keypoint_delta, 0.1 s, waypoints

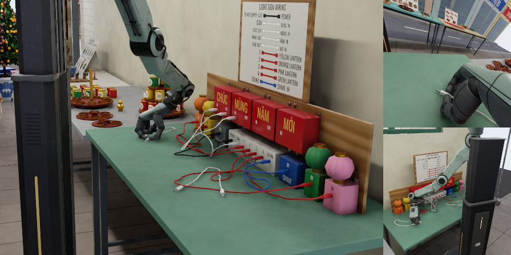R -165 548 2036, -8 97 -22, -92 1 39, 0, tips 22 42 128, 25 66 131, 8 52 86, -13 49 76. Base. Camera 546, 0 23 97, 100 -2 0

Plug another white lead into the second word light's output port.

R503489475503502508505502512t501505498i501495498m500500500r500500500 B500500500
